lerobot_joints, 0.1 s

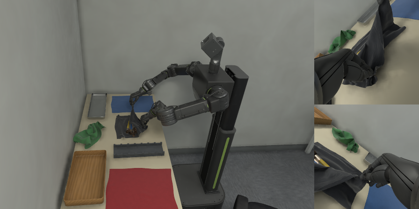R joints 38 62 -57 115 28 -47 62, 531 -230 114, 20 18 -96, 98 5 21, 0, tips 11 44 103, 18 39 105, 2 44 108, -11 38 102, -23 40 92. L joints 75 9 -112 99 31 -70 105, 452 -79 38, -2 -7 -100, -99 13 1, 0, tips 13 -38 104, 18 -42 105, 6 -40 104, -10 -38 103, -23 -40 92. Torso joints 737. Base. Camera 636 1297 1069, -16 -84 -52, -99 14 7
{"right_j1.pos": 37.8, "right_j2.pos": 62.4, "right_j3.pos": -56.9, "right_j4.pos": 115.1, "right_j5.pos": 28.5, "right_j6.pos": -46.9, "right_j7.pos": 61.6, "right_grip.pos": 0, "right_thumb_x.pos": 11.2, "right_thumb_y.pos": 44.4, "right_thumb_z.pos": 102.8, "right_index_x.pos": 18.1, "right_index_y.pos": 39.3, "right_index_z.pos": 104.5, "right_middle_x.pos": 2.1, "right_middle_y.pos": 43.8, "right_middle_z.pos": 108.2, "right_ring_x.pos": -10.6, "right_ring_y.pos": 38.2, "right_ring_z.pos": 102.4, "right_little_x.pos": -23.5, "right_little_y.pos": 39.9, "right_little_z.pos": 91.8, "left_j1.pos": 74.8, "left_j2.pos": 8.8, "left_j3.pos": -111.7, "left_j4.pos": 99.2, "left_j5.pos": 31.1, "left_j6.pos": -70.0, "left_j7.pos": 104.6, "left_grip.pos": 0, "left_thumb_x.pos": 13.2, "left_thumb_y.pos": -38.4, "left_thumb_z.pos": 103.9, "left_index_x.pos": 18.4, "left_index_y.pos": -41.7, "left_index_z.pos": 105.4, "left_middle_x.pos": 6.2, "left_middle_y.pos": -40.0, "left_middle_z.pos": 104.3, "left_ring_x.pos": -10.2, "left_ring_y.pos": -38.1, "left_ring_z.pos": 102.5, "left_little_x.pos": -23.4, "left_little_y.pos": -40.2, "left_little_z.pos": 92.1, "t1.pos": 737.0, "forward.pos": 0.0, "left.pos": 0.0, "turn_left.pos": 0.0}

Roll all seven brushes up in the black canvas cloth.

{"right_j1.pos": 34.1, "right_j2.pos": 65.4, "right_j3.pos": -56.0, "right_j4.pos": 120.3, "right_j5.pos": 24.1, "right_j6.pos": -46.8, "right_j7.pos": 65.5, "right_grip.pos": 0, "right_thumb_x.pos": 16.8, "right_thumb_y.pos": 68.1, "right_thumb_z.pos": 88.5, "right_index_x.pos": 15.4, "right_index_y.pos": 22.9, "right_index_z.pos": 95.4, "right_middle_x.pos": 4.4, "right_middle_y.pos": 30.4, "right_middle_z.pos": 100.1, "right_ring_x.pos": -10.6, "right_ring_y.pos": 38.9, "right_ring_z.pos": 102.4, "right_little_x.pos": -23.5, "right_little_y.pos": 40.6, "right_little_z.pos": 91.8, "left_j1.pos": 76.2, "left_j2.pos": 11.7, "left_j3.pos": -112.9, "left_j4.pos": 102.9, "left_j5.pos": 30.9, "left_j6.pos": -67.2, "left_j7.pos": 102.1, "left_grip.pos": 0, "left_thumb_x.pos": 16.6, "left_thumb_y.pos": -65.4, "left_thumb_z.pos": 88.0, "left_index_x.pos": 15.6, "left_index_y.pos": -23.9, "left_index_z.pos": 96.3, "left_middle_x.pos": 4.2, "left_middle_y.pos": -33.6, "left_middle_z.pos": 100.9, "left_ring_x.pos": -10.2, "left_ring_y.pos": -38.5, "left_ring_z.pos": 102.1, "left_little_x.pos": -23.2, "left_little_y.pos": -40.6, "left_little_z.pos": 92.1, "t1.pos": 737.1, "forward.pos": 0.0, "left.pos": 0.2, "turn_left.pos": 0.0}
